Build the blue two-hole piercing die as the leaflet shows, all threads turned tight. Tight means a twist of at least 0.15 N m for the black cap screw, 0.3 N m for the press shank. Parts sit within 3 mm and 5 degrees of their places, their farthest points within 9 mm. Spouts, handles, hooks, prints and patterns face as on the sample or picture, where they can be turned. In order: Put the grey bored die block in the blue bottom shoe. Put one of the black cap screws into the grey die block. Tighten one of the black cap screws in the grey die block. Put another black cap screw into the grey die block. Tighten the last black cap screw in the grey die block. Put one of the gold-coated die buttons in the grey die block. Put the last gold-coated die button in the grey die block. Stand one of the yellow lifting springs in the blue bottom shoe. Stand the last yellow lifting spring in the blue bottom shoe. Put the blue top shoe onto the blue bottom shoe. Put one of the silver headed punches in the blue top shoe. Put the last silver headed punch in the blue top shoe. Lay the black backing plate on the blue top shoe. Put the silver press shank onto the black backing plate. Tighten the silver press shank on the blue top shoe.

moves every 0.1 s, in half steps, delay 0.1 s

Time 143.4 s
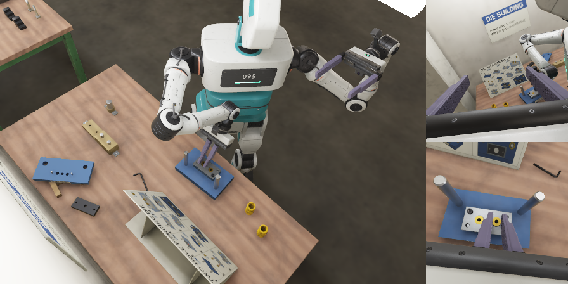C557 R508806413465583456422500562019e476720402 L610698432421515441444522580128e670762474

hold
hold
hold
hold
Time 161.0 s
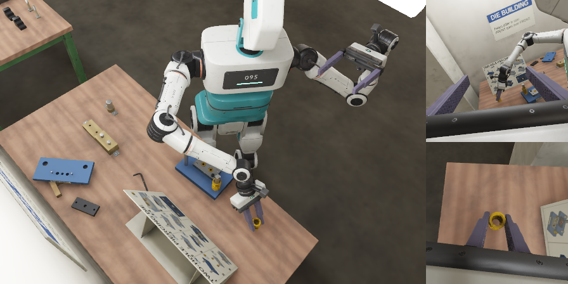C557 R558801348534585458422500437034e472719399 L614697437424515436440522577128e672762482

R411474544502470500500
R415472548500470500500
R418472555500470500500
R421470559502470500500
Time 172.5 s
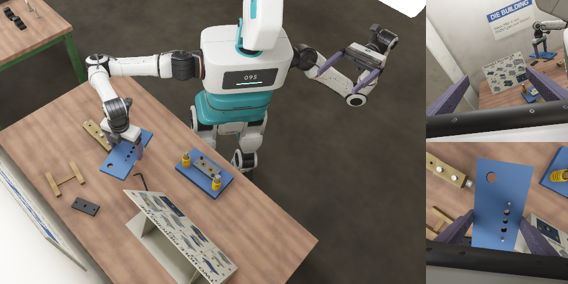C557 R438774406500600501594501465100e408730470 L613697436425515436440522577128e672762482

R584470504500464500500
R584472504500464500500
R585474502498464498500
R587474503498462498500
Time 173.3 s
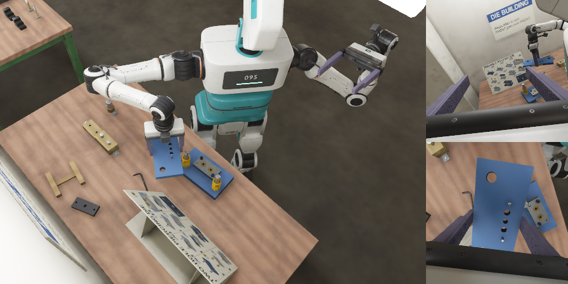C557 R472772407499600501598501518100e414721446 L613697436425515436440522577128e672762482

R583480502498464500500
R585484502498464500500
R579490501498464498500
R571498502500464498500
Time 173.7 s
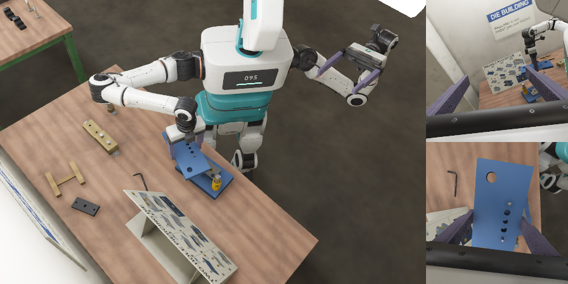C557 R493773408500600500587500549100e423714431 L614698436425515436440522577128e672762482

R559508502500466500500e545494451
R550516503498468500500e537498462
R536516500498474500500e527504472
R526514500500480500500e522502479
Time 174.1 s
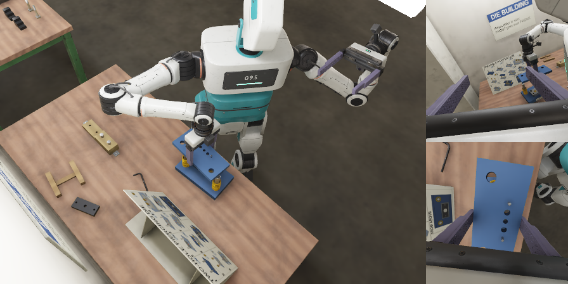C557 R507779408500600500570500571100e433714420 L614698436425515436440522577128e672762482

R514506500500490500500e510502490
R506498501e500498498
R502488500498500500500e498496502
R500482502e500494502
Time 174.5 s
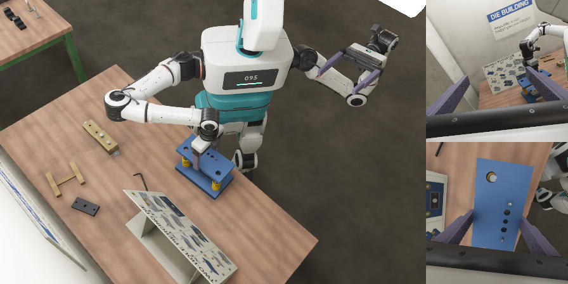C557 R510786408500600500563500577100e436716417 L614698436425515436440522577128e672762482

Re500492502
Re500490502
Re500492502
Re500492502
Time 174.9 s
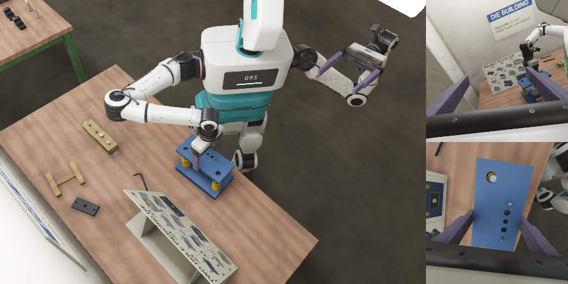C557 R510786408500600500563500578100e436716417 L614698436425515436440522577128e672762482

R502480500e498492502
R504488501e502496498
R504498503e502498498
R504502503e502498498
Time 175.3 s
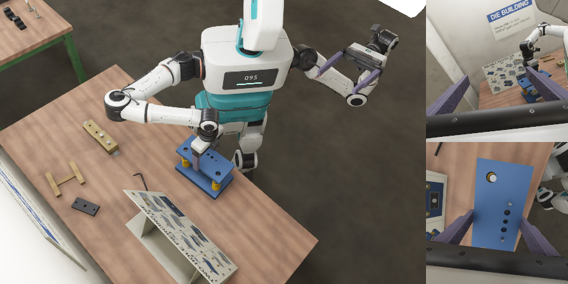C557 R510787408500600500563500578100e436717417 L614698436425515436440522577128e672762482

R504502503e500504498
R502506500e500508498
R502510502e500504500
R500508502e502494500
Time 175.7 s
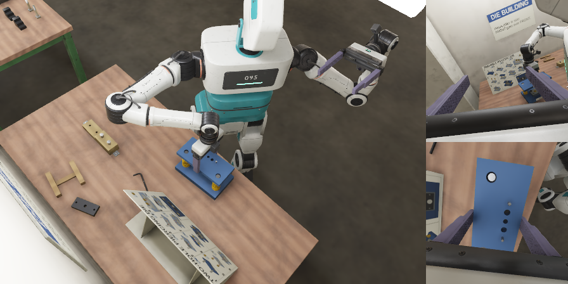C557 R510792408500600500563500578100e436719416 L614698436425515436440522577128e672762482

R502508502e500496500
R502502500e502498498
R502498500
R500488502
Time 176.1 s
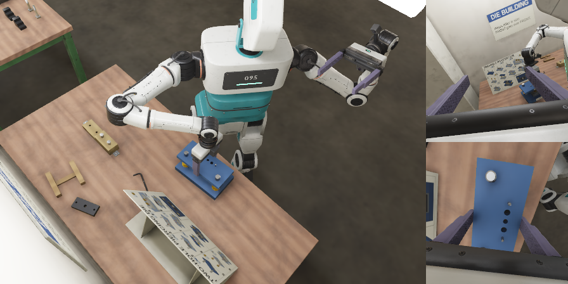C557 R511798408500600500563500578100e437721415 L614698436425515436440522577128e672762482

R500488502
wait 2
R500484500
R500500500500500500510
R500500500500500500508
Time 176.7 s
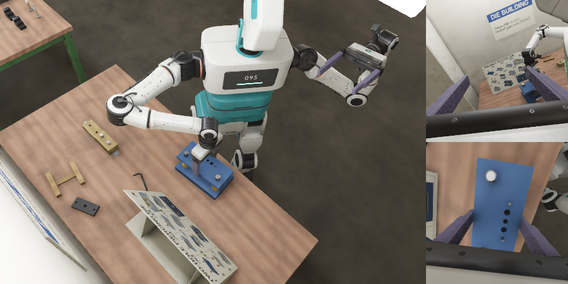C557 R510799408500600500563500578100e437721415 L614698436425515436440522577128e672762482

hold
hold
R497500504
R499486504
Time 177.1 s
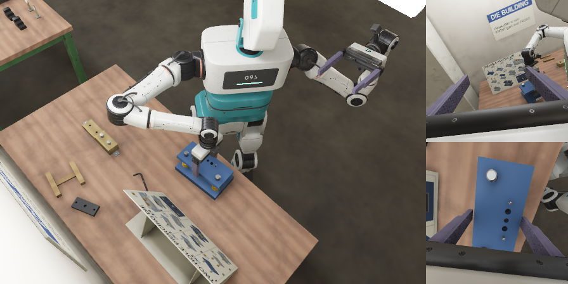C557 R511798408500600499563500578108e437721415 L614698437425515436440522577128e672762482

R498468502500502500500
R488454500500512500500
R478448498502522500500
R468460497502530500500
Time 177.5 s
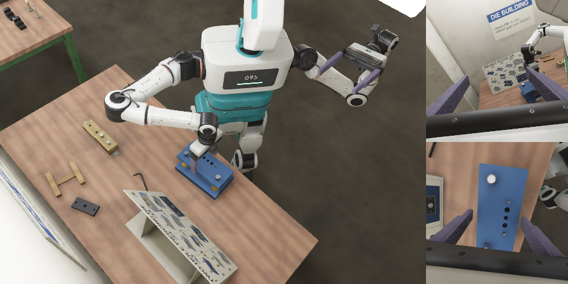C557 R509791408500600499568500573108e435718417 L614698437425515436440522577128e672762482

R464476496500536500460
R462484498500538500460
R462486498500538500460
R462486496500536500460
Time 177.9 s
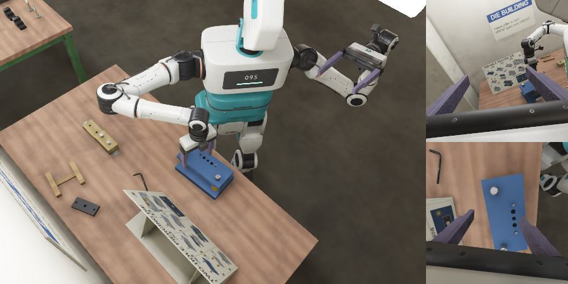C557 R501785407500600500585500552091e428717424 L614698437425515436440522577128e672762482

R462486496500536500460
R462488496502538502470e475498530
R462488496502538502500e477496530
R462490496500536500500
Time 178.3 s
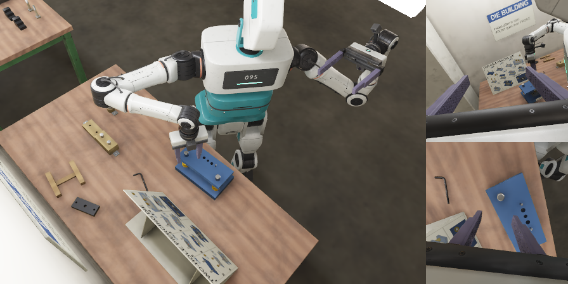C557 R492782406500600500597500526058e422718431 L614697437425515436440522577128e672762482

R460492495500536500500
R460492495500536502500
R460492495500536502500
R460494495500536500500
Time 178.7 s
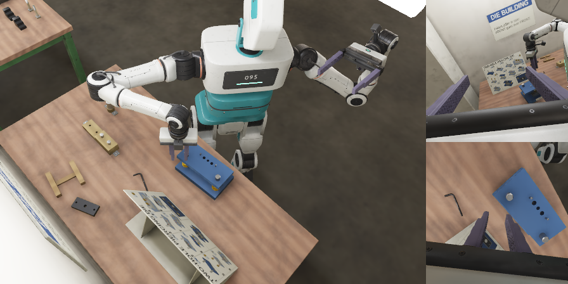C557 R484781405500600500600500498038e418719438 L614698437425515436440522577128e672762482

R460496495500538500500
R460498495500538500500
R460498495500536500500
R460500495500536502500
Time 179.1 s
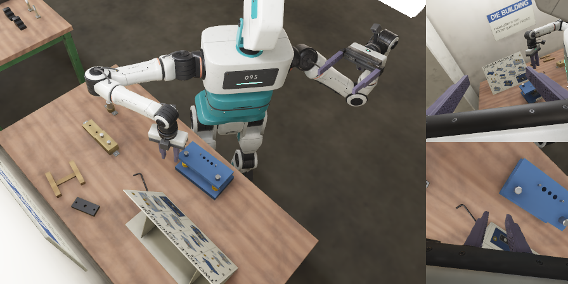C557 R475780404501600500595499470038e414721446 L614698437425515436440522577128e672762482

R460500497500536502500
R460500497500536500500
R460502495500538500500
R460504495500538500500
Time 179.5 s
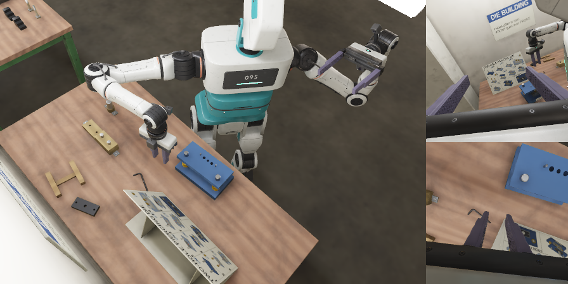C557 R466780404500600500583499444038e411724453 L614698437425515436440522577128e672762482

R460504495500536500500
R458504495500536502500
R460506495500536502500
R460508495500538500500
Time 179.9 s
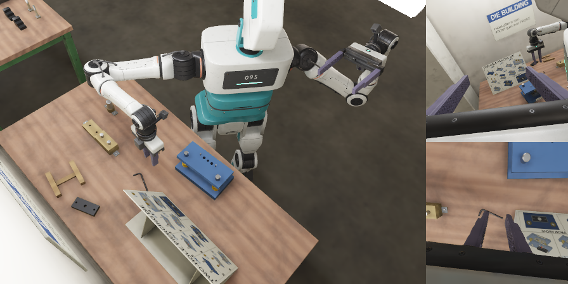C557 R458781403500600500567500426038e409726459 L614698437425515436440522577128e672762482

R460508495500538500500
R462508496500536500500
R462510496500536500500
R462512496500538500500
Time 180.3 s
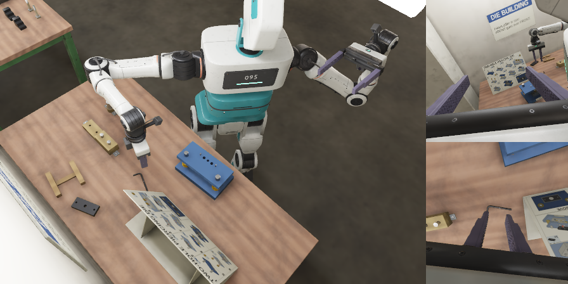C557 R450783402500600500543500410038e408727464 L614698437425515436440522577128e672762482

R462514496500538502500
R462514496500536502500e500510514
R462514496500536500500e501512516
R462514496500536500500
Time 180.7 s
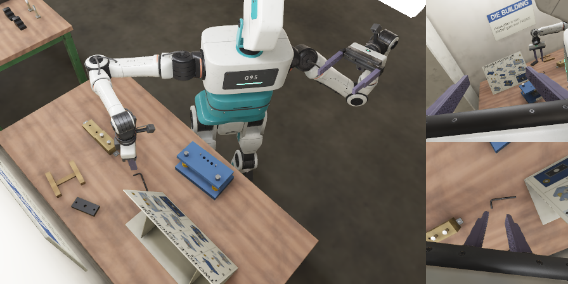C557 R441786401500600500516500401038e408729467 L614698437425515436440522577128e672762482

R464516496500536500500
R464518498500536500500
R464516496500536502500
R464516496500536502500
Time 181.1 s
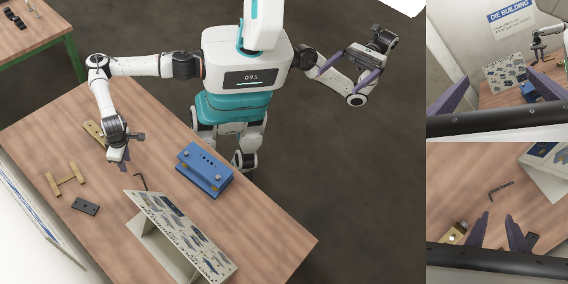C557 R432789400500600500484500401038e408730470 L614698437425515436440522577128e672762482

R468516497500534500500
R474512498500526500500
R484508497500516500500
R492504499500508500500
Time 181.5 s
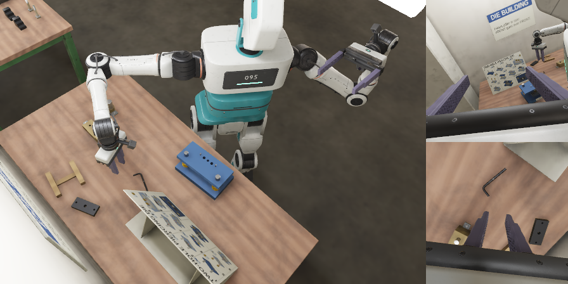C557 R425792399500600500462500407038e408730472 L614698437425515436440522577128e672762482

hold
hold
hold
B500500496
B500500483
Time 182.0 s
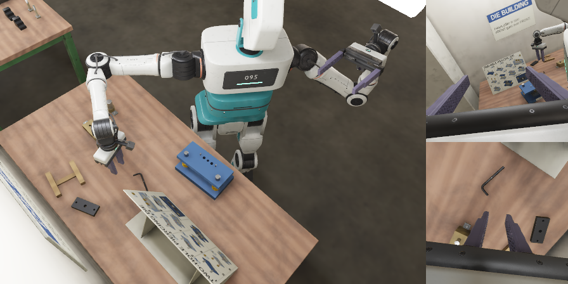C557 R425793399500600500460500408038e408730472 L614698437424515436440522577128e672762482

B500500466
R498500502 B500500451
L498500500 B500500441
R500500502 L498500500 B500500436
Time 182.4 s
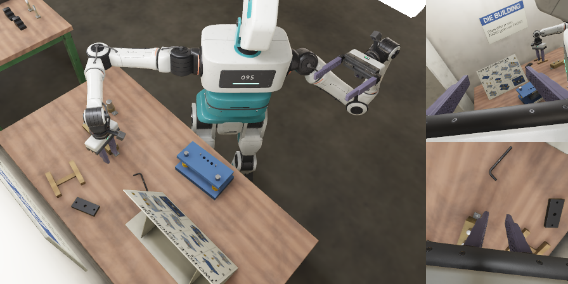C557 R414793414500600500450500413038e406730485 L606698429418515445449522583128e670762470

B500500436
B500500442
B500500453
B500500468
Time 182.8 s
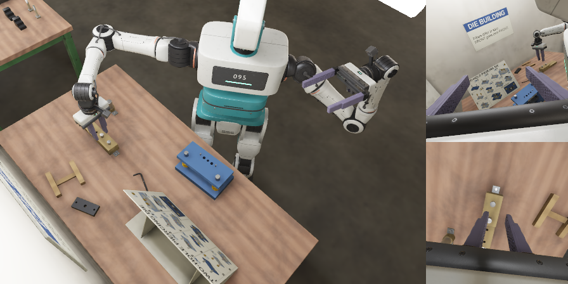C557 R401793439500600500435500424038e406730511 L592698418409515462465522591128e662762446

R500500498 B500500485
R501500496 L502500500
hold
hold
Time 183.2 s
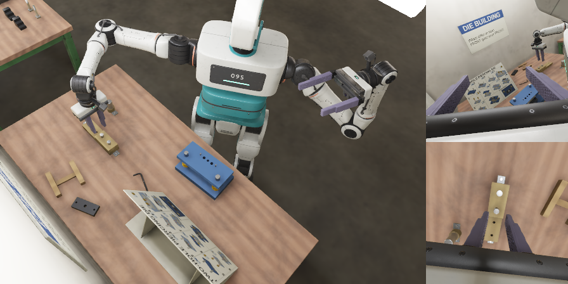C557 R399793445500600500432500427038e407730519 L589698416407515465469522593128e659762439

hold
R500514502
R500528502
R499546504
